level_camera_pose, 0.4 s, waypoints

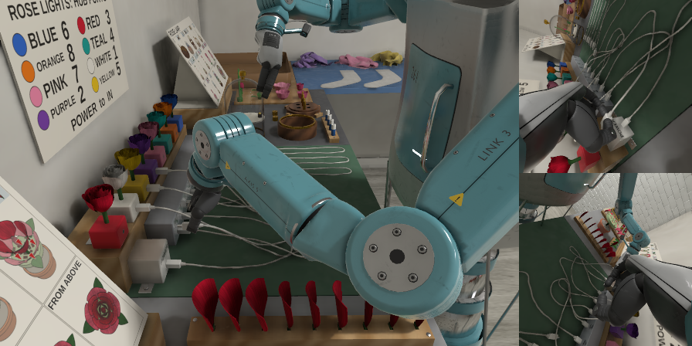R 1 255 828, -24 97 1, -1 1 -100, 9, tips 18 30 106, 18 64 108, 6 44 74. L -132 401 542, -45 88 -18, 5 -18 -98, 1, tips 18 -35 107, 19 -58 109, 6 -44 63. Base. Camera 512, -1 48 88, 100 3 0
R500564457476597501499501400009t500500500i500500500m500500500 L467600386455588482505482402001t500500500i500500500m500500500 B500500500

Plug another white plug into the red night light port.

Ri499500500 L449599381455587481500478402000t502480487i504520485m500499499
